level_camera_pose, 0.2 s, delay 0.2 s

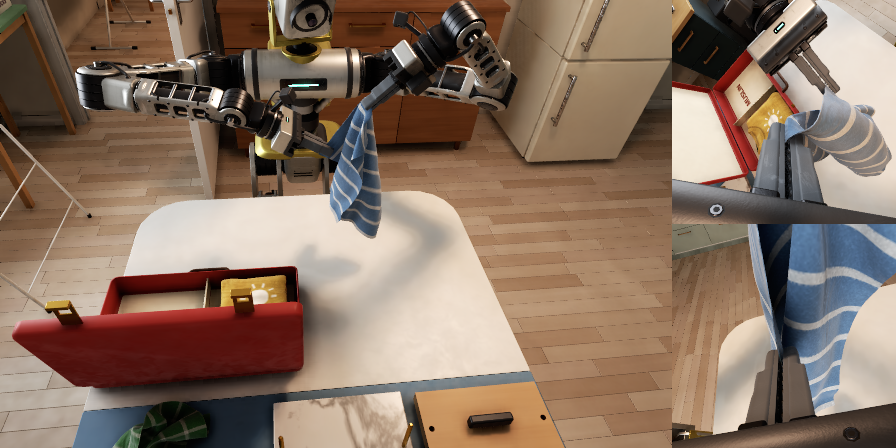R -1 550 822, 89 46 3, 5 -3 -100, 2. L 79 416 783, -72 69 -8, 53 62 58, 2. Base. Camera 841, 2 68 73, 100 -3 0
R500637456589546503505497400002 L520604446428569492553562558002 B500500500

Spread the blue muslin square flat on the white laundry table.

R492634453581559496502492400000 L521605446433570477539560569001
